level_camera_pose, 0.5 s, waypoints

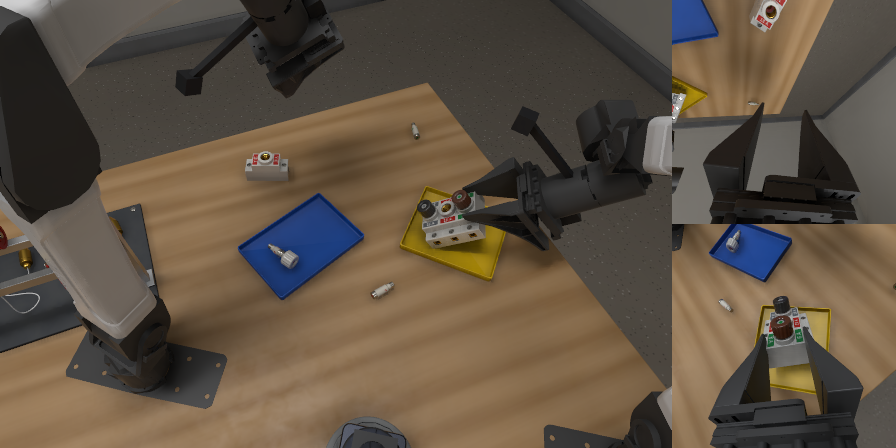R 189 517 392, -74 66 12, 16 -1 99, 45. L -78 413 526, 23 88 41, -43 -29 86, 46. Camera 1400, 0 83 56, 100 0 0
R547629348426566512516499599045 L481603382523588541457471586046

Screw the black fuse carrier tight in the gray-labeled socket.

R551632347426566513517499599035
